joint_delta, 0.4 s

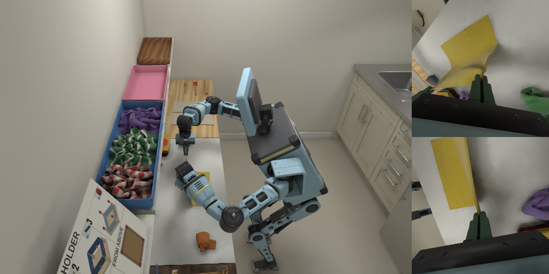R joints 127 30 -82 90 98 -92 -27, 553 -109 160, -1 15 -99, 100 -2 -1, 3. L joints 113 39 -67 94 99 -87 -165, 554 139 157, 0 -42 -91, 64 69 -33, 3. Torso joints 316. Base. Camera 518 1239 1348, -5 -78 -62, -100 5 2

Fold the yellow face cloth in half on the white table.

R491520496572479520551502 L490534485567486531526501 B500500500
